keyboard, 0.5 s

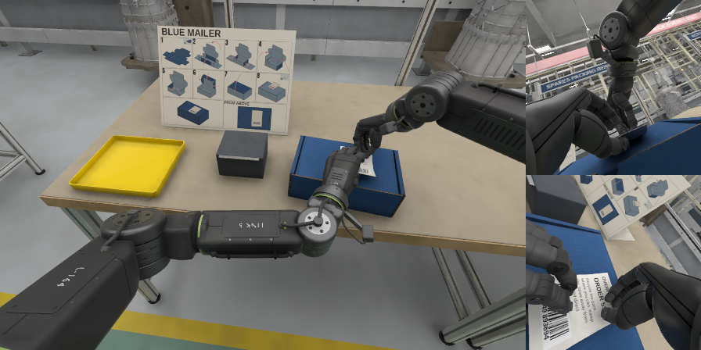R 243 381 463, 2 100 -5, -40 6 91, 8, tips 13 29 104, 18 49 105, 3 50 105, -11 51 102, -23 52 92. L 206 366 394, 56 48 68, -9 85 -52, 20, tips 13 -21 105, 18 -54 105, 3 -54 105, -10 -54 102, -23 -56 91. Base. Head 0 45. Camera 472, 0 70 71, 100 0 0

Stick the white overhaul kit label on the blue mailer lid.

R> z7 index -1 2 1 middle 0 1 1 L> s4 x2
